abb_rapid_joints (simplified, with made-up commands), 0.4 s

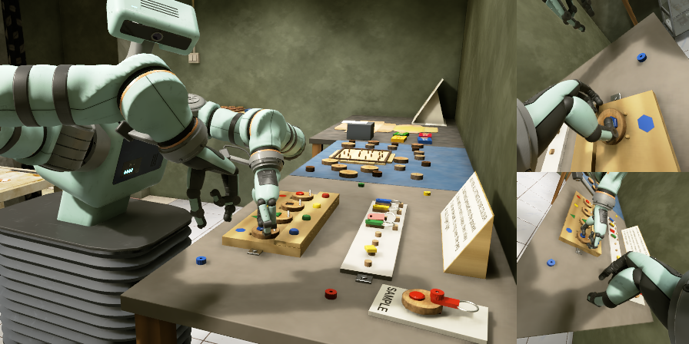R joints 92 107 -64 111 149 -71 -18, 504 -318 913, 0 0 -100, 50 87 0, 18, tips 13 18 105, 13 61 106, 5 36 63. L joints 97 23 -57 95 87 -87 55, 512 -141 827, -1 1 -100, -51 86 1, 16, tips 14 -20 91, 14 -60 92, 5 -37 62. Torso joints 90. Base. Camera 776 -846 1118, -36 91 -23, 93 37 1
T_ROB_R: MoveAbsJ [92.4,107.2,-63.6,110.8,148.7,-70.7,-18.1], v10, fine, tool0;
T_ROB_R: g_MoveTo 17.6;
T_ROB_R: Set_thumb [12.9,18.2,104.7];
T_ROB_R: Set_index [12.7,60.7,105.8];
T_ROB_R: Set_middle [5.4,36.2,62.6];
T_ROB_L: MoveAbsJ [96.9,23.1,-57.3,95.4,86.9,-87.4,54.7], v10, fine, tool0;
T_ROB_L: g_MoveTo 16.4;
T_ROB_L: Set_thumb [14.2,-19.5,90.5];
T_ROB_L: Set_index [13.9,-60.2,91.8];
T_ROB_L: Set_middle [5.3,-36.9,61.9];
Set_torso [90.5];
Set_base [0.0,0.0,0.0];

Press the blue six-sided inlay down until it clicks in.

T_ROB_R: MoveAbsJ [92.5,107.5,-63.5,111.1,148.8,-70.6,-18.0], v10, fine, tool0;
T_ROB_R: Set_thumb [12.7,18.2,104.6];
T_ROB_R: Set_index [12.7,60.6,105.8];
T_ROB_R: Set_middle [5.4,36.3,61.9];
T_ROB_L: MoveAbsJ [99.6,24.0,-56.1,95.8,89.9,-88.9,55.8], v80, fine, tool0;
T_ROB_L: g_MoveTo 19.1;
T_ROB_L: Set_thumb [14.3,-17.5,92.2];
T_ROB_L: Set_index [13.7,-59.7,91.8];
T_ROB_L: Set_middle [5.3,-36.9,61.5];
Set_base [-0.1,0.2,0.0];
